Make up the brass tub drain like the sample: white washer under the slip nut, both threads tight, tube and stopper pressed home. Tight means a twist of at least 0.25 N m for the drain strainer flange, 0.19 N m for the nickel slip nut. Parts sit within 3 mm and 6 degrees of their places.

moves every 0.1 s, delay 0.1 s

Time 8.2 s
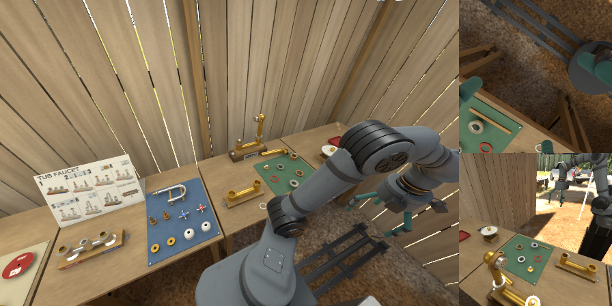C541 R634643322504600505520505402128e575552312

hold
B500498500
B500493500
B500485500
B500477500
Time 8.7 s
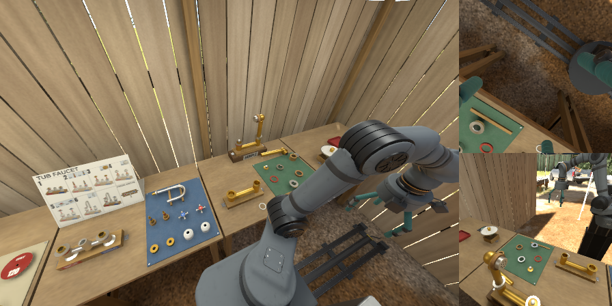C541 R634643322504600506520505402128e576552312

B499470501
B499463501
B500457500
B500451500
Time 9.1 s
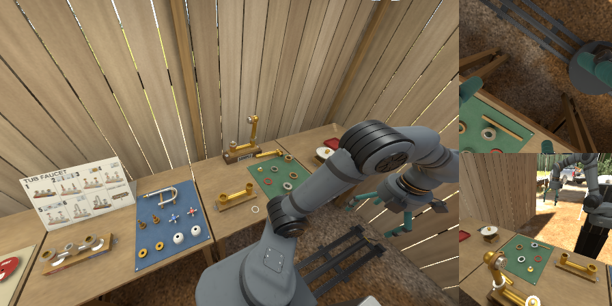C541 R634643322504600506520505402128e574552312

B499446501
B499442501
B500438501
B499435501
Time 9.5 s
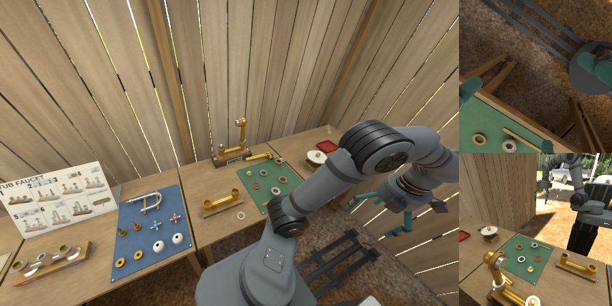C541 R634643322504600506520505402128e572552311

B498433501
B499431501
B500430501
B499430501
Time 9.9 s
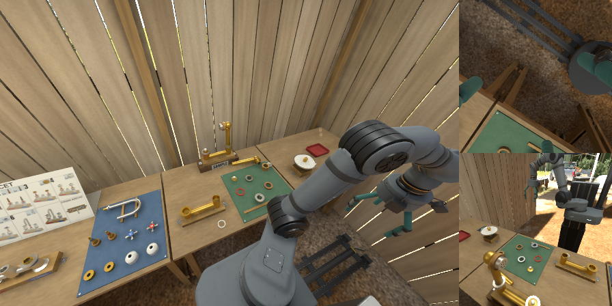C541 R634643322504600506520505402128e572552311

B498431501
B499433501
B499436501
B498439501
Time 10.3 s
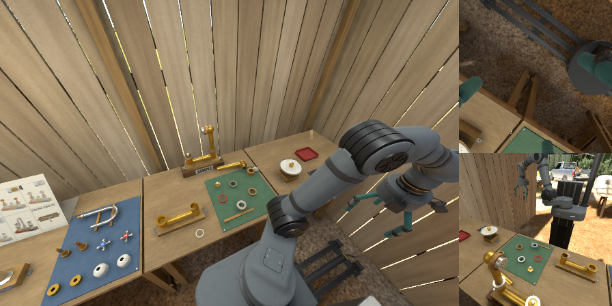C541 R634643322503600505520505402128e572552311

B499443501
B499447500
B499452500
B499459501
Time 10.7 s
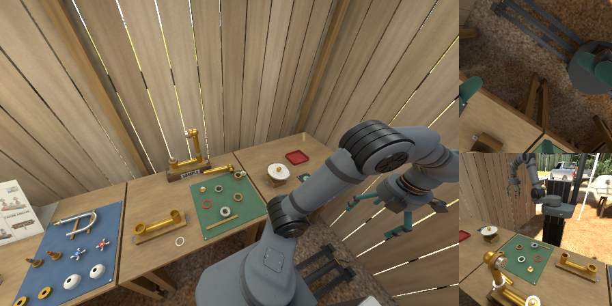C541 R634643322503600505520505402128e573552311

B499465501
B500472500
B499479500
B499486500
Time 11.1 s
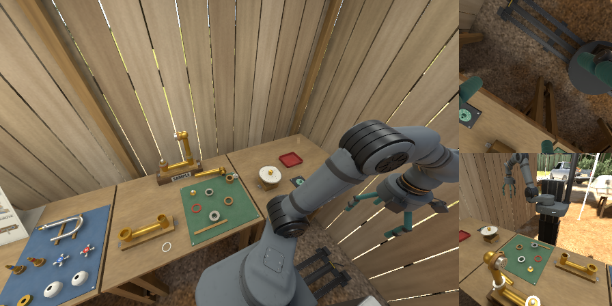C541 R634643322503600505520504402128e574552312

B500493500
hold
hold
hold
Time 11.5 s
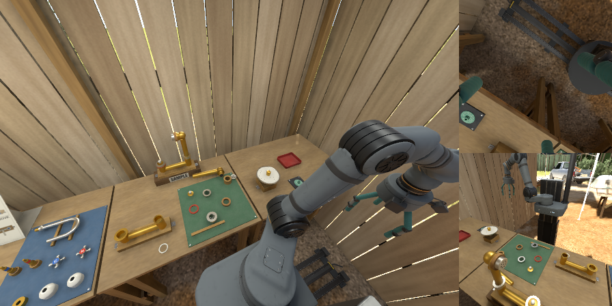C541 R634643322503600505520505402128e576552312

hold
hold
hold
hold
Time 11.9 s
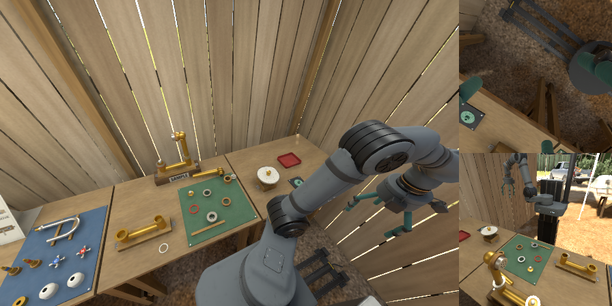C541 R634643322504600505520505402128e575552312

R500501500
R500507500e500507500
R500514500e500514500
R500517500e500518500
R500515500e499516500
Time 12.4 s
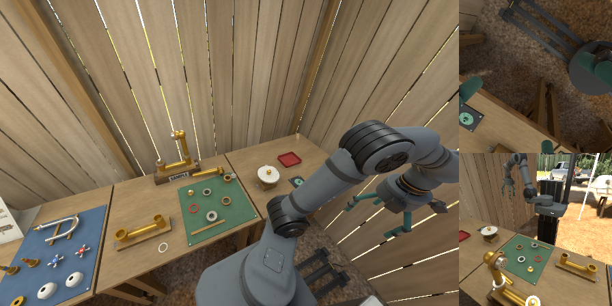C541 R634644322503600505520505402128e576552312

R500509500e500510500
hold
hold
hold
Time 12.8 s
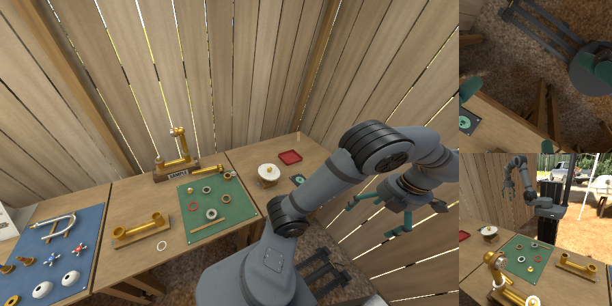C541 R634643322504600505520505402128e575552312

hold
R496493505500498500460
R490485512500496499460
R479484524501493497460
R467486535502490495460
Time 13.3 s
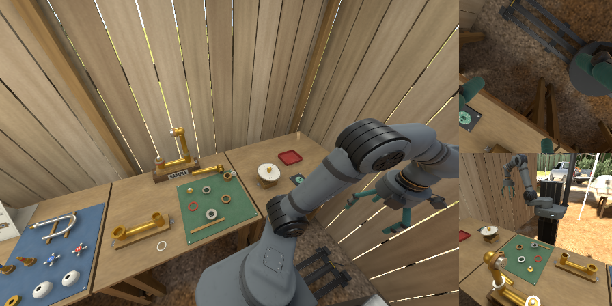C541 R632640325504600506523504403121e572551313

R461490538503487492465
R458493537504485491500
R457496534505484490500
R456498532507483490500
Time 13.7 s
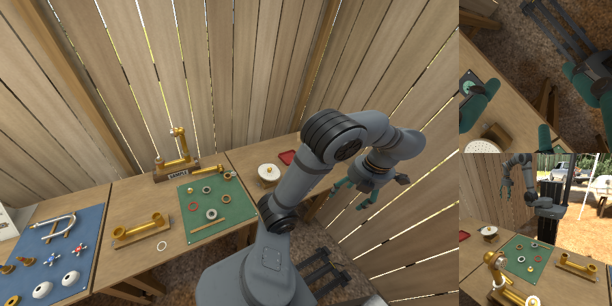C541 R616636340514598512542505409086e551547315

R454499530508481490500
R453500529508480490500e447500493
R451501528507479490500e450501495
R449502527507478491500e455501493
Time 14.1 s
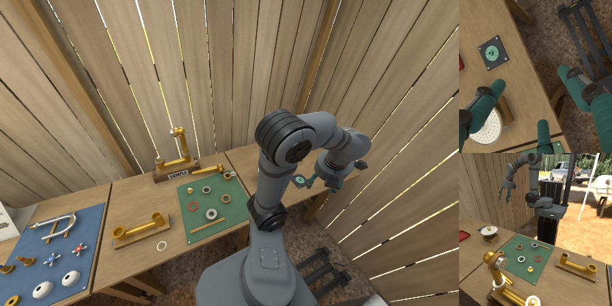C541 R595635354524593529567506426078e526547312

R447504525506476492500e461501491
R447505522504475493500e468500490
R444507521502475494500e475499488
R442508520500474495500e481499487
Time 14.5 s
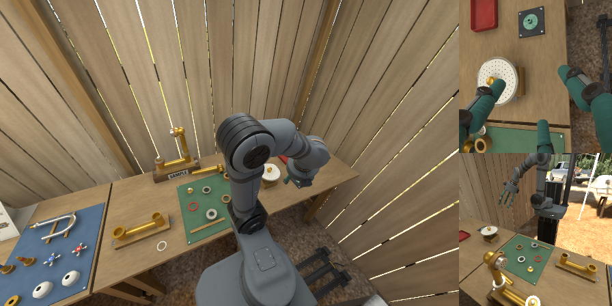C541 R572637364522586546589502455078e508547308

R442509519499473495500e485500486
R441510517499473495500e489501486
R441512514500473495500e492501488
R440513512500473495500e495500492
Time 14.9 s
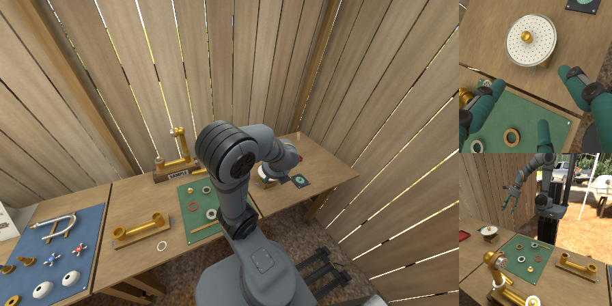C541 R549641371511585551599494488078e501547301

R439514510499474496500e497499496
R440514508497475496500e496500502
R441516506494475495500e495502507
R441518503492475494500e495504511
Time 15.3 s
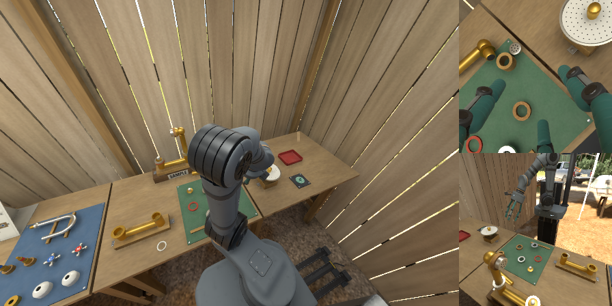C541 R520647375495586550593486533078e499547299

R444518502490477494500
R447519501488479494500
R448520498487480493500
R448521495488481493500
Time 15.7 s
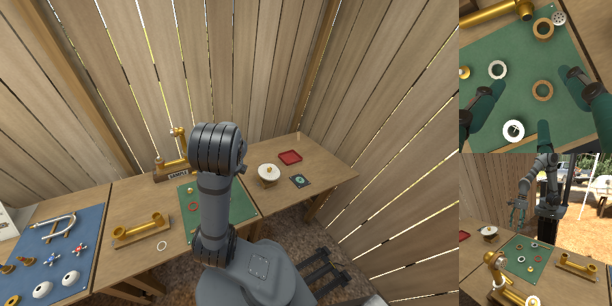C541 R495655376489594533574485566078e496549307

R449523493488482494500
R451524493488483494500
R453526492490484495500
R455529490491486496500
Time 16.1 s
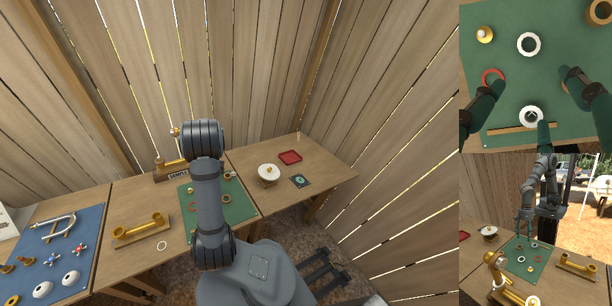C541 R473665373495599511551493586078e486555320

R460529488494488497500
R468527490497491498500
R480521493499494500500
R491514496500497501500
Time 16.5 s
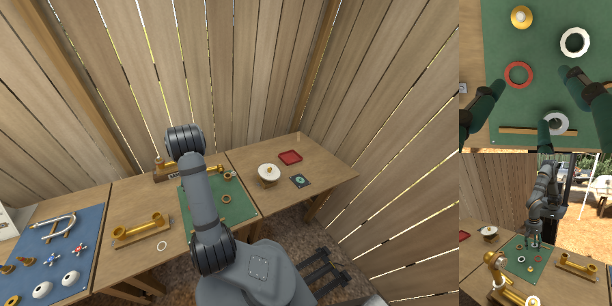C541 R456678368500600500534499594078e473564329

R497507499500499501500
R499502500
hold
hold
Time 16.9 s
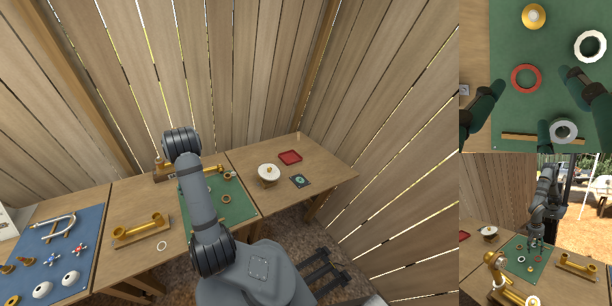C541 R453682367500600500531500595078e471566330

R495510493
R491522487
R493530489
R497532496
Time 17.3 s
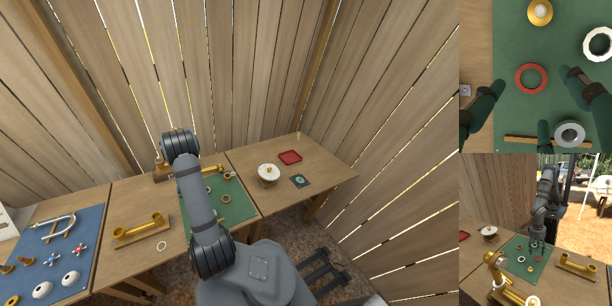C541 R451687365500600500532500595078e468568330

R501530501
R501525501
R500518500
R499511500
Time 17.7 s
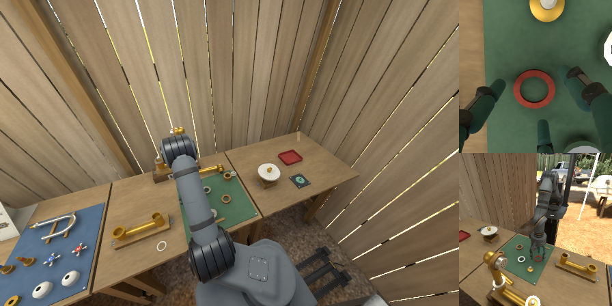C541 R451700363500600499532501595078e465577335

R500505500
hold
hold
R500500500500500500474
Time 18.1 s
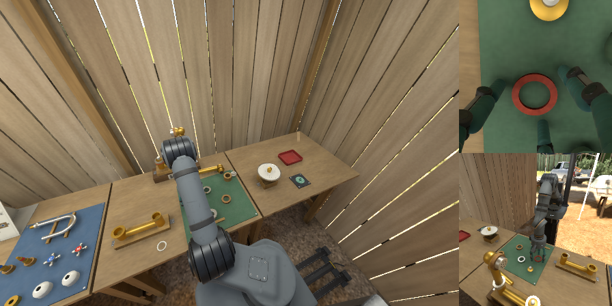C541 R451703364500600500532500595078e464579337

hold
hold
hold
hold
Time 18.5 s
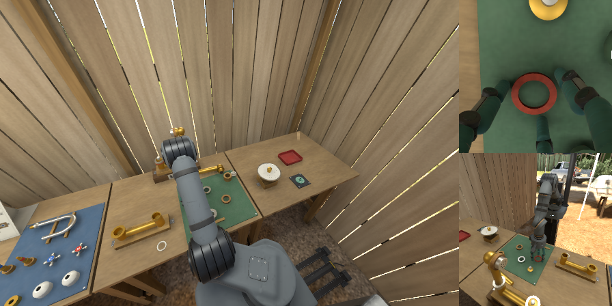C541 R451703364500600500532500595064e464579337

hold
hold
hold
R498491499
R495478498501499501500
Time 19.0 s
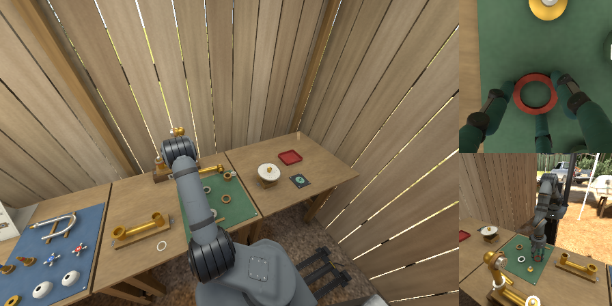C541 R451702364500600500532500595056e464579337

R486464493504496503500
R475455487506494505500
R465455481508493507500
R457461478508491509500
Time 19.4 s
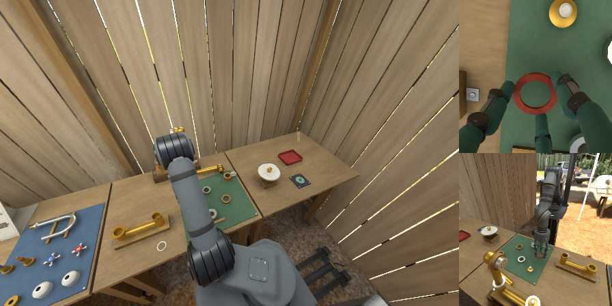C541 R445688361495600506527496596056e466568325

R452468475506490509500
R449472473504489507500
R448478472502488504500
R446482470500488501500
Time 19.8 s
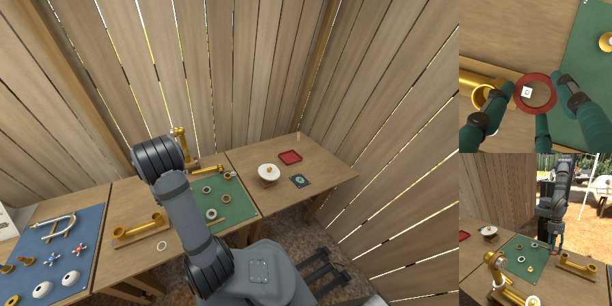C541 R425673350481597514513488598055e464559308

R446486470499489499500
R448490471498489496500
R451494472496490494500
R455498473495492492500
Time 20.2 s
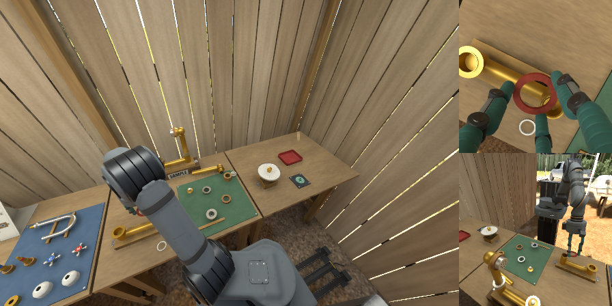C541 R402666336482598510495489599056e454562300

R460502476495493491500
R463504479496494492500
R469508482497496495500
R475511485498497497500
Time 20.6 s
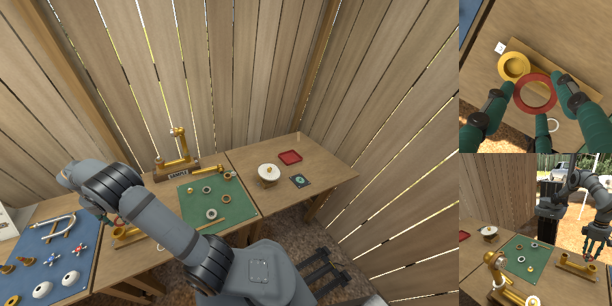C541 R385666326495600503484497599055e438576301

R483513491499498499500
R491513496499499500500
hold
R499502501
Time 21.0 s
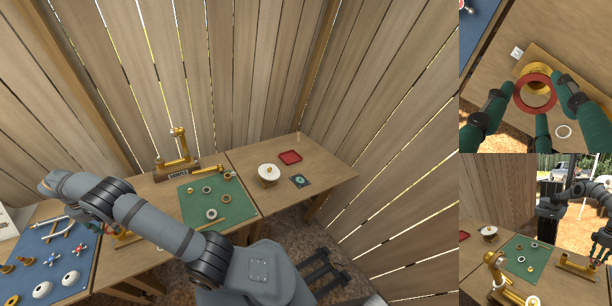C541 R376672320500600500480500598055e430586301

hold
R500500500
R500501500
R501510502
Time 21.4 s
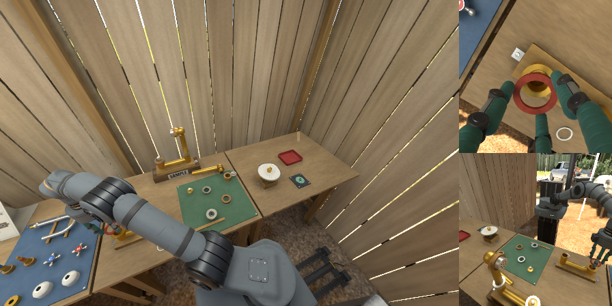C541 R375672321500600500480500598055e430587301

R502520503
R501521502
R500517501
R499512500
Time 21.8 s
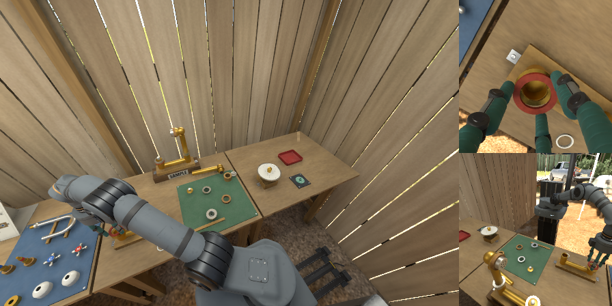C541 R376680321500600500480500598056e429589302

R500508500
R500505500
R500504500
hold
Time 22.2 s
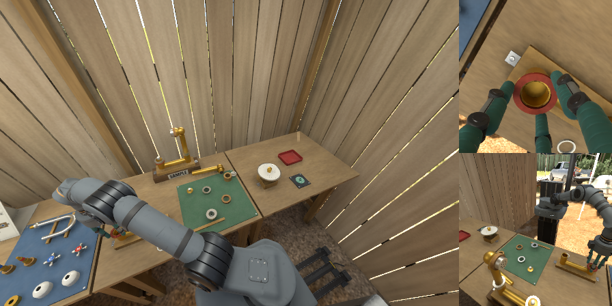C541 R376683321500600500480500598056e428591302

hold
Re499504496
Re499507493
Re501510490
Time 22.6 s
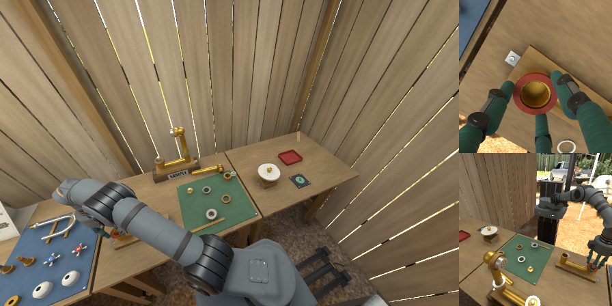C541 R376683321500600499480500598056e428592301

Re501512490
Re500514492
Re501516492
Re502518492
